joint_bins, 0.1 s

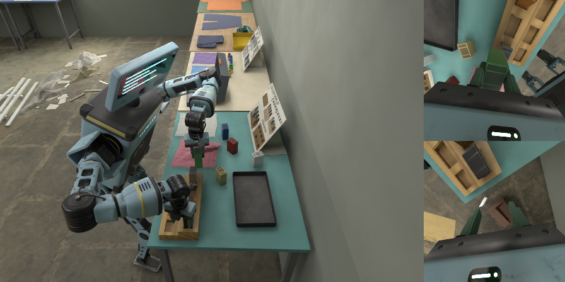R joints 144 64 -121 114 102 -83 -41, 436 -345 1006, -2 1 -100, 100 -8 -2, 60. L joints 133 16 -99 111 106 -81 23, 385 12 1035, 2 1 -100, -94 -35 -2, 37. Torso joints 441. Base. Camera 754 -939 1975, -23 73 -64, 96 28 -2

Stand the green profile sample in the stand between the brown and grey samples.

128 128 128 128 128 128 128 139 127 115 129 117 129 129 125 1 128 128 128 128
